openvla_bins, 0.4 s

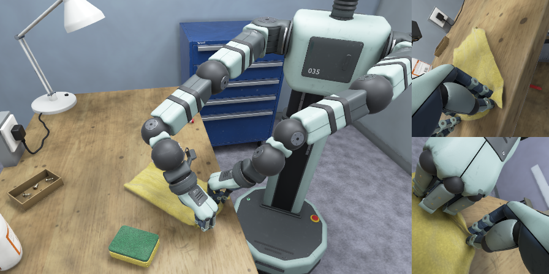R -6 211 652, -5 80 60, 82 38 -44, 0, tips 13 29 106, 21 41 105, 5 42 106, -8 34 55. L 36 164 715, -6 80 60, 96 21 -17, 0, tips 12 -29 106, 21 -41 105, 6 -42 106, -9 -33 56. Camera 1472, 2 -80 -60

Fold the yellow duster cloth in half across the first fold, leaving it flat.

126 117 121 128 129 127 0 128 132 126 128 127 127 128 127 127 128 128 126 125 117 120 129 126 131 0 129 122 126 128 131 127 127 132 126 128 128 126
